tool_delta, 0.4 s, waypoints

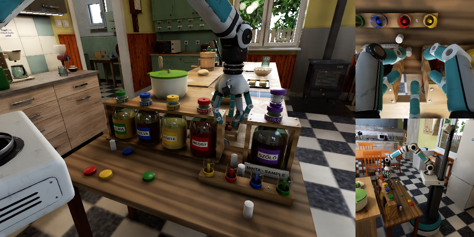R 165 260 594, 0 100 1, -21 -1 98, 57, tips 0 -37 147, 35 -11 146, 21 30 146, -21 30 146, -35 -11 146. Base. Camera 491, -1 40 92, 100 3 0

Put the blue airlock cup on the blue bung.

R449388604500500500499t500500500i499500500m500500500r500500500l500500500
